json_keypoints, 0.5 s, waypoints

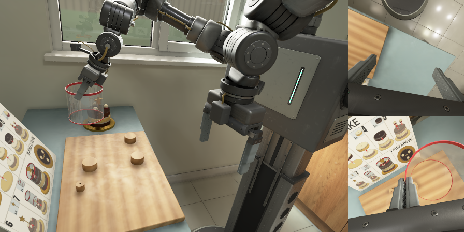R 584 -375 325, 44 -23 -87, -46 -89 -1, 3. L 381 100 362, 0 0 -100, 0 100 0, 110. Base. Camera 695 352 615, -52 -74 -43, -84 52 12
{"right": {"points": [530.5, -347.8, 429.5, 588.9, -364.5, 325.3, 578.2, -385.0, 325.2]}, "left": {"points": [381.1, 99.7, 482.3, 381.0, 164.7, 362.3, 381.0, 34.7, 362.3]}, "base": [0.0, 0.0, 0.000]}

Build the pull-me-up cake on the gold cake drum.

{"right": {"points": [514.5, -522.7, 423.8, 556.1, -567.6, 320.0, 538.9, -578.8, 320.0]}, "left": {"points": [381.1, 99.2, 482.1, 381.0, 164.3, 362.2, 380.9, 34.3, 362.1]}, "base": [0.0, -0.1, 0.000]}
